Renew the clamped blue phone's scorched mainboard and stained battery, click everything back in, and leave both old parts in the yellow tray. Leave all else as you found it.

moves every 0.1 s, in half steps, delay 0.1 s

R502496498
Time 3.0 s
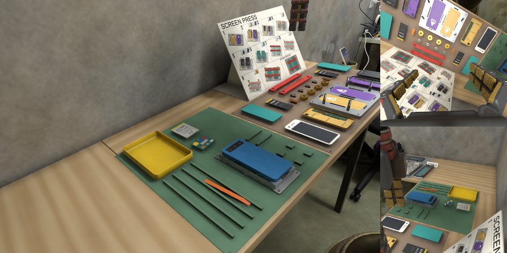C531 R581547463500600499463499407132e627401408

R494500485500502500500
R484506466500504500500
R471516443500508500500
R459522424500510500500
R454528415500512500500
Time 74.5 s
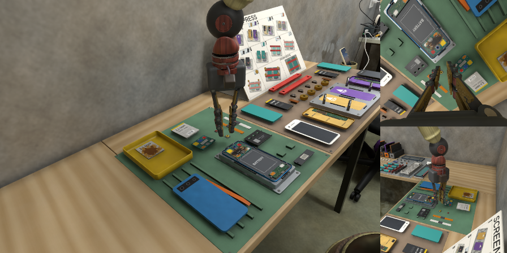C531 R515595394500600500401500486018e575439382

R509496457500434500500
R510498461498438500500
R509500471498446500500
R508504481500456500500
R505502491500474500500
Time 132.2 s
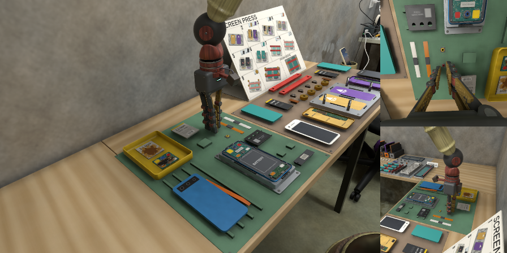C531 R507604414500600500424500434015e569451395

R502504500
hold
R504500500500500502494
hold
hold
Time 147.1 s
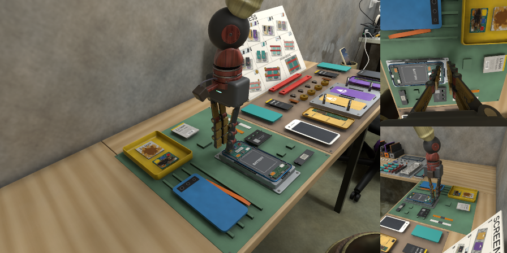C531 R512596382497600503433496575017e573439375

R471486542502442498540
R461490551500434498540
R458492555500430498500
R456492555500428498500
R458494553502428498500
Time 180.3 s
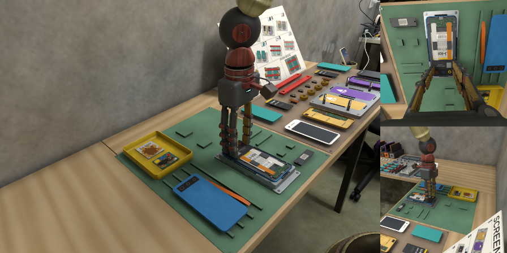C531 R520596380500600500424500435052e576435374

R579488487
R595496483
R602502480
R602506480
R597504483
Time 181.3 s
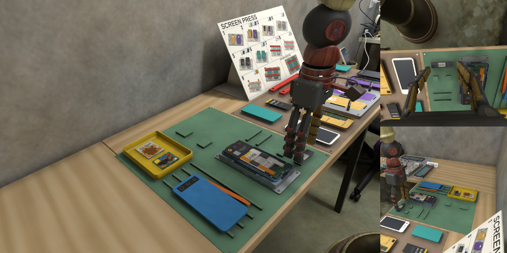C531 R560600372500600500424500435075e586429370

hold
hold
hold
hold
R502506500
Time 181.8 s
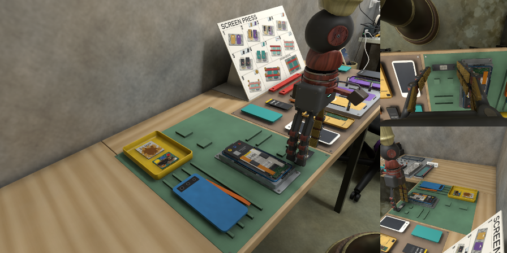C531 R560600372500600500424500435075e586429370

R502514500
R502514502
R502506502
R504502502
hold
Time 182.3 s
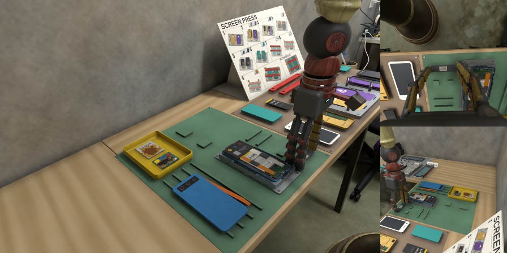C531 R560603372500600500424500435075e584432370

hold
R502496500500500500485
Re484500504
hold
hold
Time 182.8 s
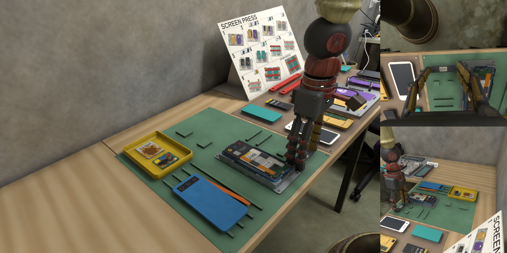C531 R560603372500600500424500435075e584431370

hold
hold
hold
R502498502
R502498502500500500492
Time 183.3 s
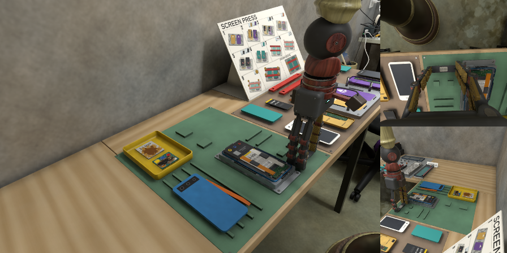C531 R560603372500600500424500435067e584431370

R502494502
R502488500
R502484500
R504482502
R504486502
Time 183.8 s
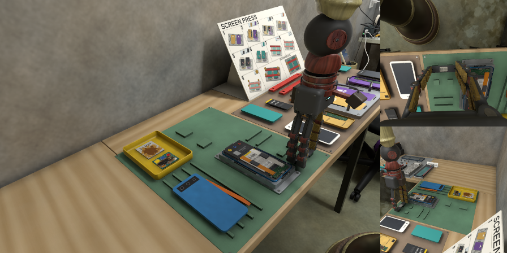C531 R560601372500600500424500435067e585429370

hold
hold
hold
R487478491
R471464479
R454468465
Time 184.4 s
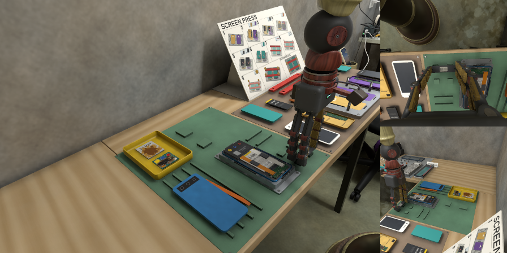C531 R558598371500600500424500435067e586426368

R445486458
R437494455
R437494457498500500500
R452500465
R467504476
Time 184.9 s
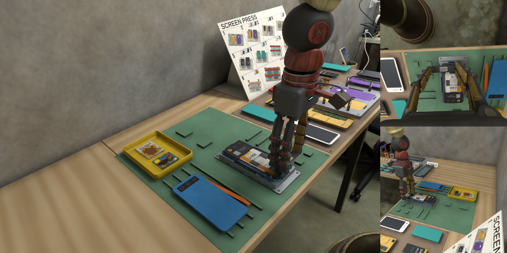C531 R543595360501600501424501435067e582429361

R485508488
R496508496
R502508500
R502504502500500502510
R502502500500500502507
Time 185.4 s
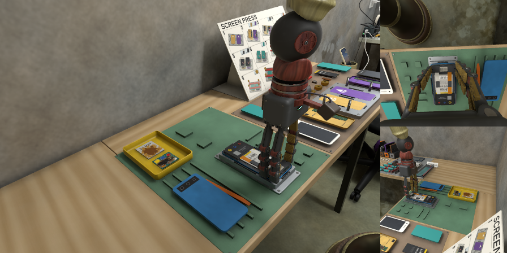C531 R539598357501600500424501435067e580432360

hold
hold
R502498500
hold
hold
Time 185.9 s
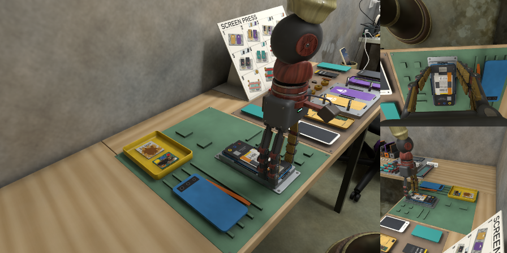C531 R539599357500600500424500435074e580432360

hold
hold
hold
R502490502
R502484502500500500470
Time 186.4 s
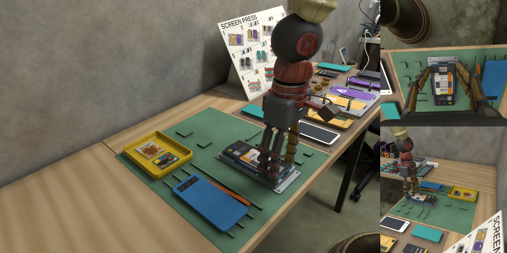C531 R539598357500600500424500435074e580432360

R502484502
hold
hold
R502496500
hold
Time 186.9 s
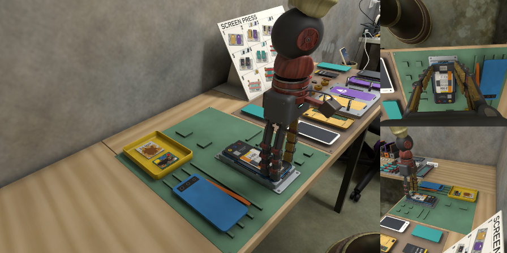C531 R539597357500600500424500435053e581430360

hold
hold
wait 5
R502498502
R502500502
R504504502
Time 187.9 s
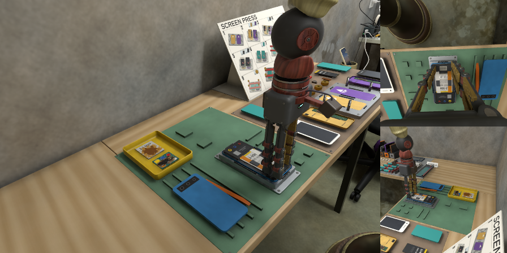C531 R539597357500600500424500435044e581430360

R504506502
R506510501
R506512501
hold
hold
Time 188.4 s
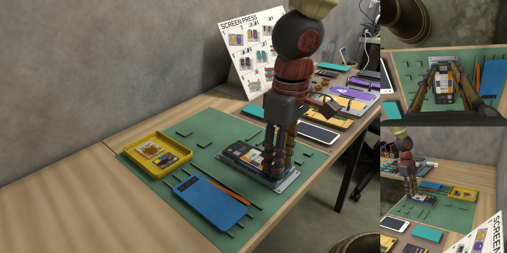C531 R539597357500600500424500435044e581431360

hold
R504504500
R502498500
R502492500
R498486498498500500540
R479480492498500500540
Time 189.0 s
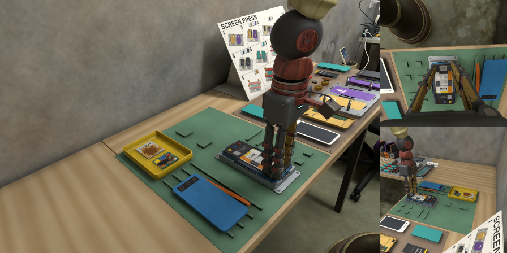C531 R539597357500600500424500435044e581430360

R454480485500500500540
R425486474500500500540
R404492467500500500540
R393498464
R395502464
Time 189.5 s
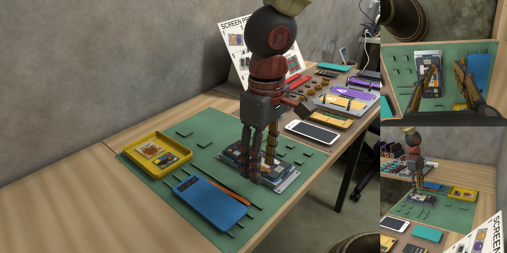C531 R521594351501600500424500435066e575436356

R404508469
R416512471
R437516479
R458516485
R481508494
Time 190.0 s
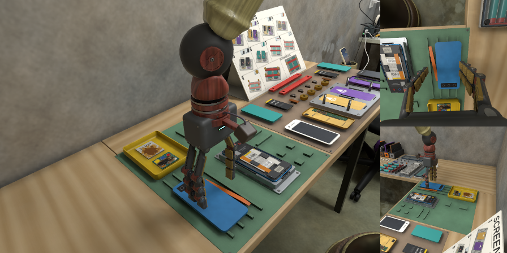C531 R499598343501600500424501435086e566449352

R496500498
hold
hold
hold
hold
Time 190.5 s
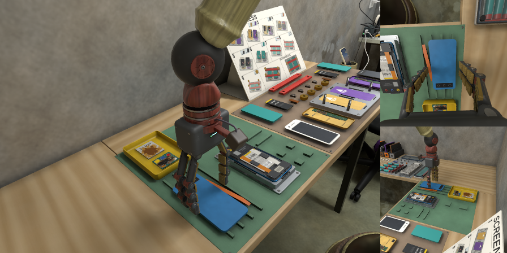C531 R497599343500600500424500435086e566449352

R502506502
R502514502
R502516502
R502510502
R502504502
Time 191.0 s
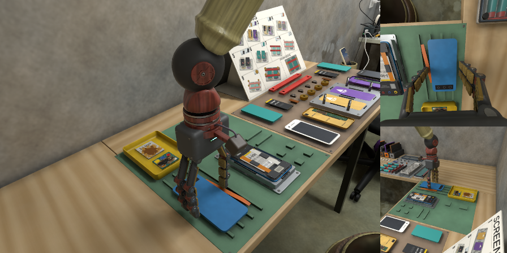C531 R497602343500600500424500435087e564452352

hold
hold
R502496500500500500481
hold
hold
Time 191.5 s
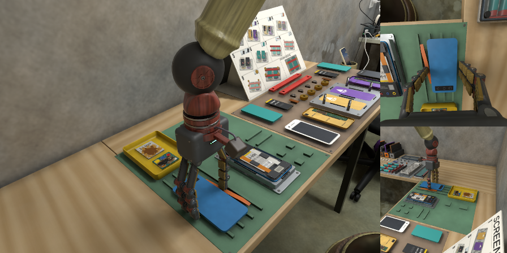C531 R497603343500600500424500435086e564452352

hold
hold
hold
hold
hold
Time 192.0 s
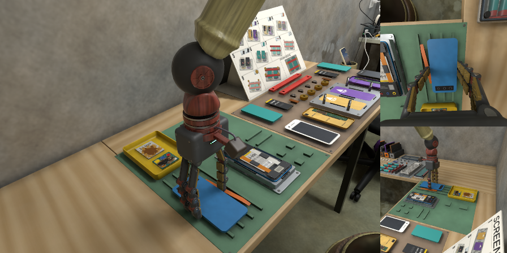C531 R497603343501600500424500435075e564452352

R504496502
R504492502500500502490
R504488502
R502478500
R502474500
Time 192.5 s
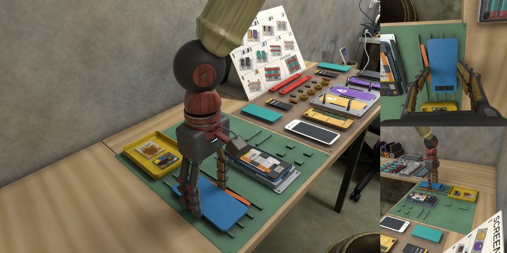C531 R497601343500600500424500435075e565451352

R502478502
hold
hold
hold
hold
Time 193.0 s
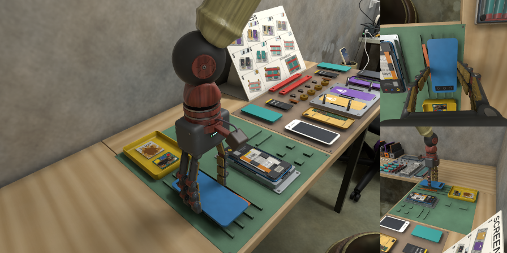C531 R497599343500600500424500435075e566449352

hold
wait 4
R520482516
R542470533
R562470553
R578480566
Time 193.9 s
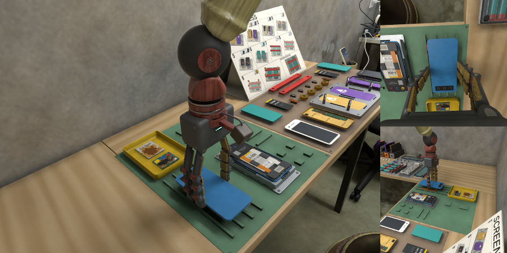C531 R502596347499600500424499435075e570442356

R583488571
R580492569
R576496564
R567502557
R553508542
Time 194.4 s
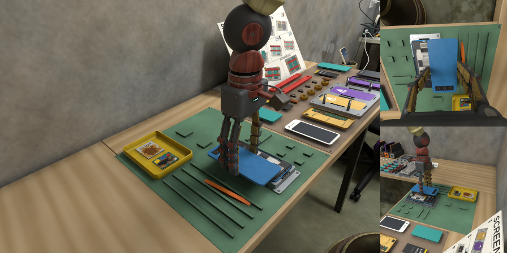C531 R522594365499600500424499435075e577433366

R537512528
R518512516
R507510505
R502508502
R502504500500500500510
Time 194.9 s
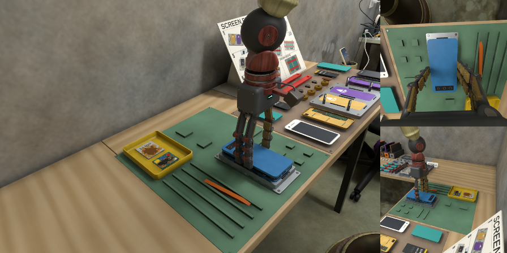C531 R528598370500600500424500435075e577435368

R502500502500500500508
hold
hold
hold
hold
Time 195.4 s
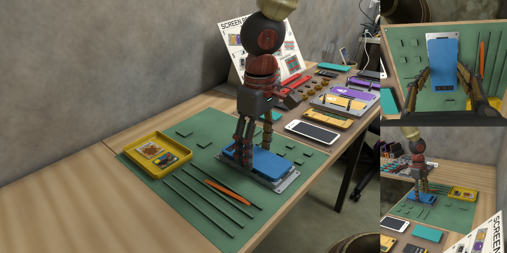C531 R528598370500600500424500435082e577435368

hold
hold
R504488500
R504482500500500500475
R502482500
hold
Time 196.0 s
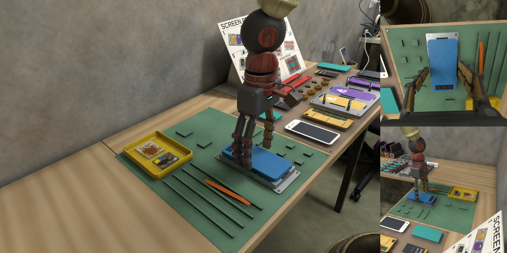C531 R529597370500600500424500435083e578433368

hold
hold
hold
hold
hold
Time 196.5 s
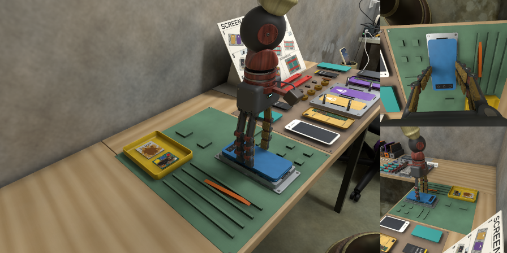C531 R528596370500600500424500435058e578433368

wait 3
R502494502
hold
R504496500
R504502500
R504508502
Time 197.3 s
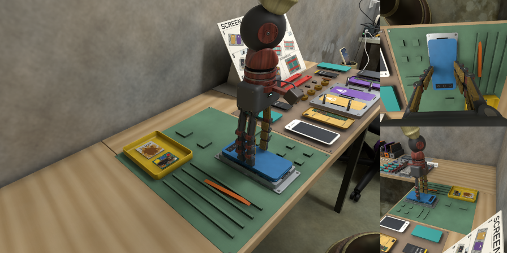C531 R529596370500600500424500435058e578433368

R504510502
R506512501
R508518501
R508518501
hold
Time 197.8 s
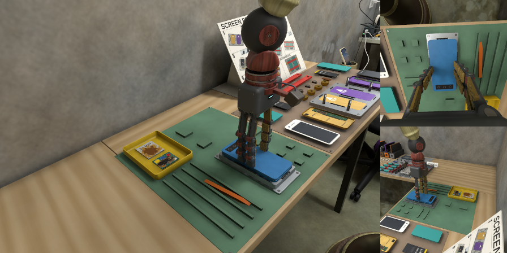C531 R529597370500600500424500435059e577434368

hold
R504506502
R502496502
R502490502500500500497
R502482502500500500540
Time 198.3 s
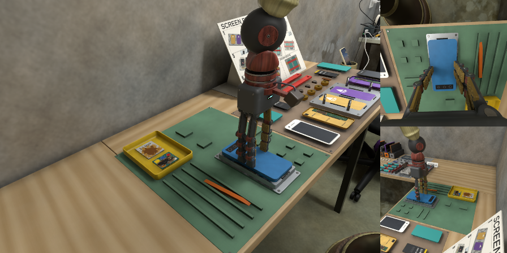C531 R529597370500600500424500435058e577434368

R504476502500500500540
R504472500500500500540
R504468500500500500540
R500462500500500502540
R500458502500500500540
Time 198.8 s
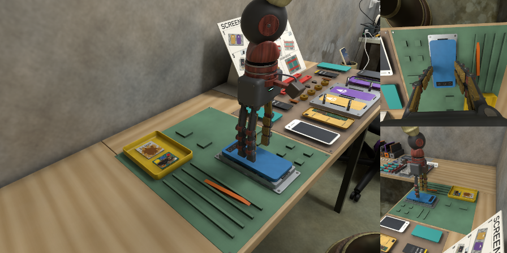C531 R529591370500600500424500435068e581428368

R504460502500500500540
R504466502500500500540
R504476502500500500540
R502486502500500500534
hold
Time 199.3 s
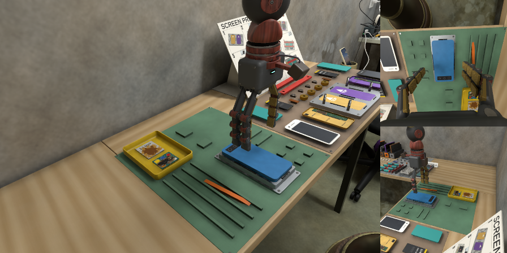C531 R529583370500600500424500435111e584424368

R502498500
hold
hold
hold
hold
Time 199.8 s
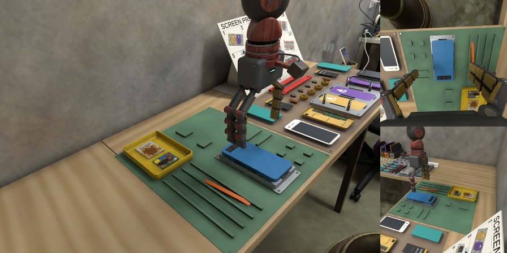C531 R529583370500600500424500435132e584424368

R502496502
hold
hold
hold
hold
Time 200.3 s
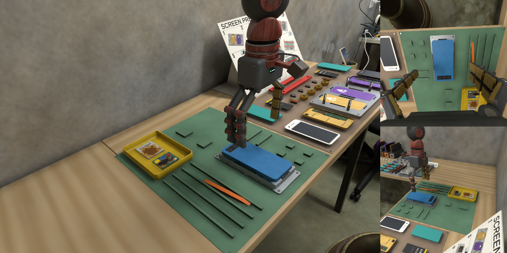C531 R529583370500600500424500435132e584424368

done
